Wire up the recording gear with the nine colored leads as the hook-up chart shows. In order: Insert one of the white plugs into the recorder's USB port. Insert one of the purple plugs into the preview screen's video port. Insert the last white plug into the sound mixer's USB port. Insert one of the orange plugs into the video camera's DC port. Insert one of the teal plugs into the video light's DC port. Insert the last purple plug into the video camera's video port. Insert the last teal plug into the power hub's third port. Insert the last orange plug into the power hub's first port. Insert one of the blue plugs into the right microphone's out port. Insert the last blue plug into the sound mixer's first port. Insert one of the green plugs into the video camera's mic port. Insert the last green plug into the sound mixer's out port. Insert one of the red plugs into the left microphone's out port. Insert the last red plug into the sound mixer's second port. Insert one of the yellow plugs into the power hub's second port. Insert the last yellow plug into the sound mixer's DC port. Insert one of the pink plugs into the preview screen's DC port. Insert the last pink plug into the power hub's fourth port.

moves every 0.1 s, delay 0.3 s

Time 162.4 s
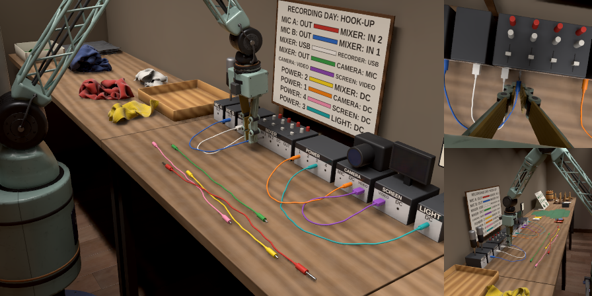C523 R533656643508599506556500417013e453485607

R505500503
R505500503
R505500503
R506500504
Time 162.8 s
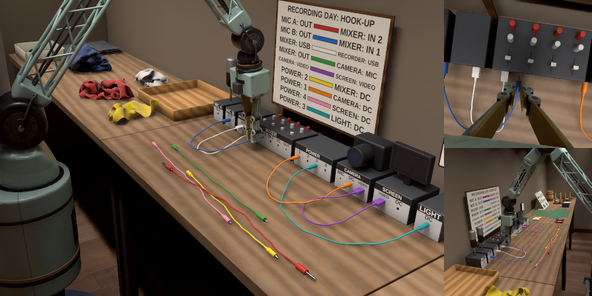C523 R535656644509599506556500417013e454486607

R506500504
R505500503
R506500503
R507500504
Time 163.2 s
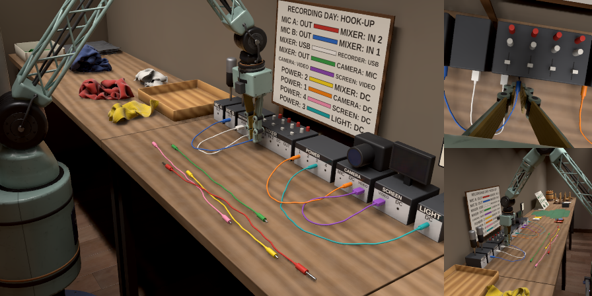C523 R537656646509599506556500417013e455487608

R508500505
R508500505
R508500505501500498500
R507500504502500497500
